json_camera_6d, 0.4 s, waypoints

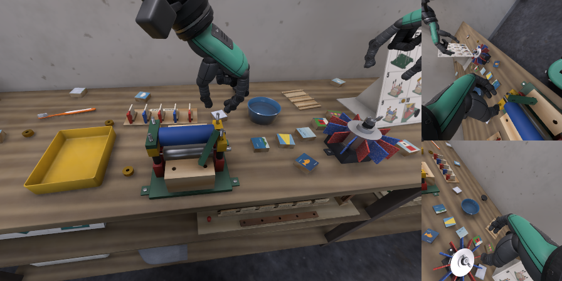R 397 -164 385, -2 70 71, -53 -62 59, 57, tips 15 11 125, 24 82 126, 6 83 126, -10 40 66, -21 40 59. L 15 -75 347, -13 57 81, -99 -8 -10, 23, tips 15 -29 124, 24 -66 125, 6 -66 125, -10 -40 65, -21 -39 59. Base. Head -7 36. Camera 394, 2 -70 -71
{"right": {"position": [0.397, -0.164, 0.385], "rotation": [-0.850, 0.361, -0.384, -0.527, -0.615, 0.587], "gripper": 0.057, "thumb": [0.015, 0.011, 0.125], "index": [0.024, 0.082, 0.126], "middle": [0.006, 0.083, 0.126], "ring": [-0.010, 0.040, 0.066], "little": [-0.021, 0.040, 0.059]}, "left": {"position": [0.015, -0.075, 0.347], "rotation": [-0.006, 0.817, -0.577, -0.992, -0.079, -0.102], "gripper": 0.023, "thumb": [0.015, -0.029, 0.124], "index": [0.024, -0.066, 0.125], "middle": [0.006, -0.066, 0.125], "ring": [-0.010, -0.040, 0.065], "little": [-0.021, -0.039, 0.059]}, "base": [0.000, 0.000, 0.000], "head": [-0.121, 0.621]}

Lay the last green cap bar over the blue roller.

{"right": {"position": [0.396, -0.164, 0.384], "rotation": [-0.850, 0.362, -0.383, -0.526, -0.616, 0.586], "gripper": 0.057, "thumb": [0.015, 0.010, 0.125], "index": [0.024, 0.082, 0.126], "middle": [0.006, 0.083, 0.126], "ring": [-0.010, 0.040, 0.066], "little": [-0.021, 0.040, 0.059]}, "left": {"position": [0.003, -0.022, 0.303], "rotation": [-0.308, 0.918, -0.252, -0.923, -0.352, -0.156], "gripper": 0.025, "thumb": [0.015, -0.027, 0.125], "index": [0.024, -0.067, 0.126], "middle": [0.006, -0.067, 0.125], "ring": [-0.010, -0.040, 0.066], "little": [-0.021, -0.039, 0.060]}, "base": [0.000, 0.000, 0.000], "head": [-0.123, 0.621]}
